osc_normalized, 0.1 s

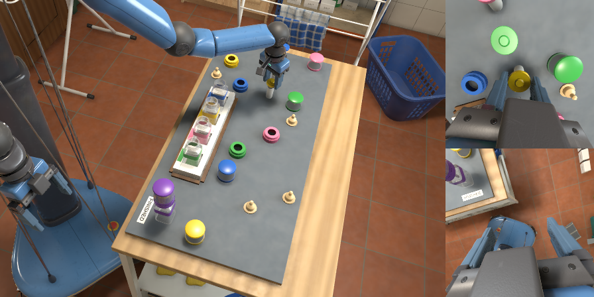R 375 -54 1081, 28 16 -95, 48 -88 0, 94. L 254 783 933, -2 15 -99, 99 10 0, 42. Base. Camera 946 -81 1950, -44 42 -80, 62 78 7

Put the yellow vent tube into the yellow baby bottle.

[0.000, 0.000, 0.000, 0.000, 0.000, 0.000, -1.00, -0.005, 0.002, 0.004, 0.000, 0.000, 0.000, 0.31, 0.000, 0.000, 0.000]
